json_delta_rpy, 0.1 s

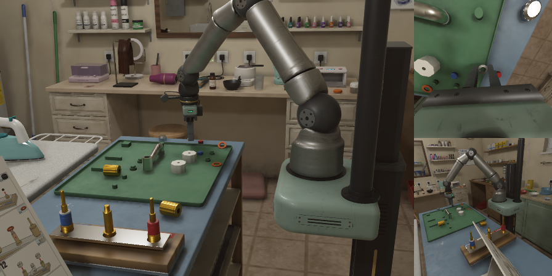R 482 -261 44, 0 0 -100, 33 -95 0, 23. Base. Camera 48 1176 538, 24 -92 -32, -97 -24 -3

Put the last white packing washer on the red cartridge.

{"arm": {"position": {"x": -3.2, "y": 20.6, "z": 5.9}, "rotation": {"roll": 0.0, "pitch": 0.0, "yaw": 1.0}, "grip": 0.19}}
